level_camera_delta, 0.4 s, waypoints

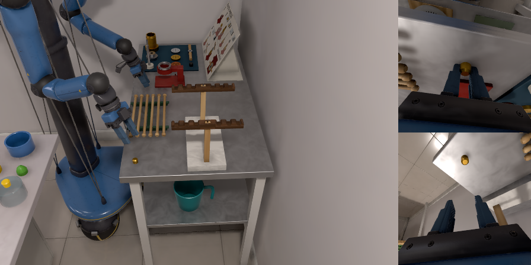R -242 834 905, 40 89 -21, 46 0 89, 42. L -261 970 1462, 38 93 2, -6 0 100, 21. Base. Camera 989, 1 67 74, 100 -1 0

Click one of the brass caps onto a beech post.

R500500500 L500486499500500500479 B500500500
